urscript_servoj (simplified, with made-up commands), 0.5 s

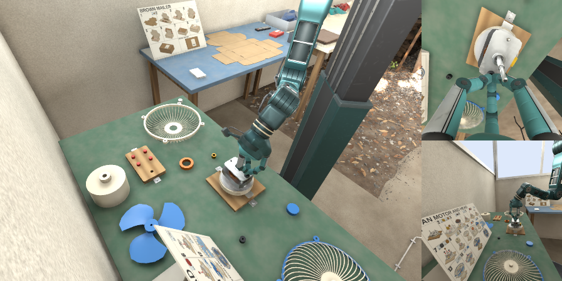R joints -71 -1 111 -22 -78 -146, 226 313 906, -1 -1 -100, -81 -59 1, 0, tips 0 -7 152, 6 3 152, -6 3 153. Torso joints 786. Base. Camera 342 790 1479, 2 -72 -69, -100 -7 5
servoj([-1.2460, -0.0105, 1.9395, -0.3844, -1.3575, -2.5511])
rq_move(255)
set_thumb([0.000, -0.007, 0.152])
set_index([0.006, 0.003, 0.152])
set_middle([-0.006, 0.003, 0.153])
set_torso([0.786])
set_base([0.000, 0.000, 0.0000])

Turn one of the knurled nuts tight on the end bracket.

servoj([-1.3276, 0.0908, 1.7728, -0.6795, -1.6740, -1.9145])
set_thumb([0.000, -0.004, 0.150])
set_index([0.000, 0.000, 0.149])
set_middle([0.001, 0.000, 0.149])
